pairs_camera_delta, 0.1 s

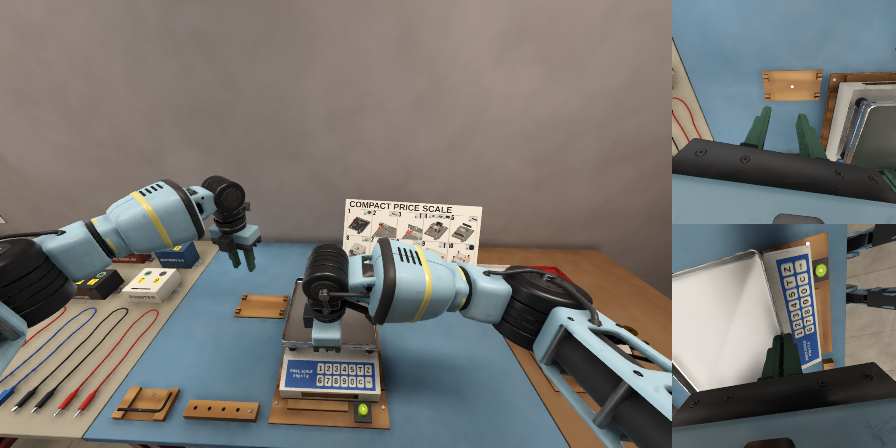R -13 249 475, 1 82 57, -3 57 -82, 3. L -248 109 610, 0 84 54, 96 16 -24, 36. Base. Camera 602, 0 -84 -55

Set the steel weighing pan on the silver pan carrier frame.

R: position x=+0 y=-1 z=-1 rotation rx=+0.8 ry=+0.2 rz=+0.1 grip=-3 | L: position x=+0 y=+0 z=+0 | base forward=+0 left=+0 turn_left=+0.0
